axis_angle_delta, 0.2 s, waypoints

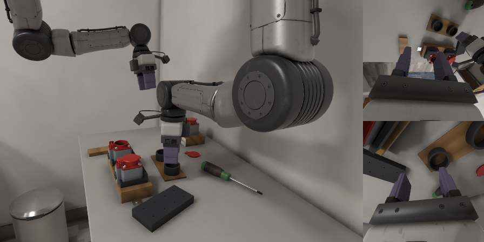R 201 -64 87, 0 -1 -100, 96 27 -1, 60. L 380 108 244, -11 -22 -97, -64 -73 24, 48. Base. Camera -353 -271 372, 91 30 -30, 33 -94 4

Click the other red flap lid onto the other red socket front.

right position: 10.9 -0.9 -2.9; rotation: 0.02 -0.03 -1.00 11.0
left position: 1.8 8.3 0.0; rotation: 0.50 -0.12 0.86 25.7
base: 0.0 0.0 0.0
